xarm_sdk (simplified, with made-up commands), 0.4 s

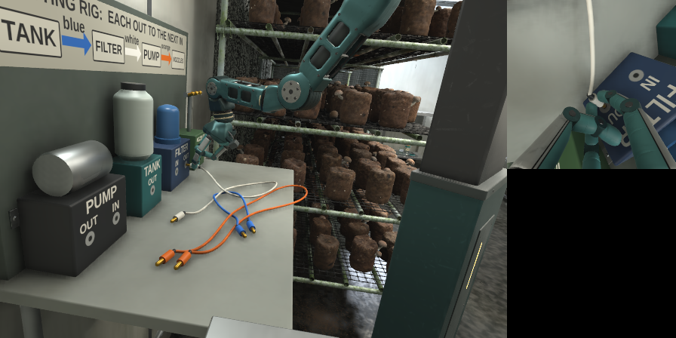R 543 136 56, 26 41 -87, 51 71 49, 22, tips 0 30 106, 17 10 156, -8 4 154. Base. Camera -246 669 333, 68 -67 -28, -68 -73 9
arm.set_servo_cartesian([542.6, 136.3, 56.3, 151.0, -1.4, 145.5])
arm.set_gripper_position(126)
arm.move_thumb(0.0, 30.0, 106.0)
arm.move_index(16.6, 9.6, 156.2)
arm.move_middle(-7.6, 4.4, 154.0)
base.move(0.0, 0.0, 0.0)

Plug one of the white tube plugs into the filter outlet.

arm.set_servo_cartesian([549.7, 139.9, 57.2, 152.3, -1.9, 147.5])
arm.set_gripper_position(42)
arm.move_thumb(0.0, 29.3, 105.8)
arm.move_index(1.8, 1.2, 149.5)
arm.move_middle(7.4, -4.1, 144.2)
base.move(0.2, 0.0, 0.0)
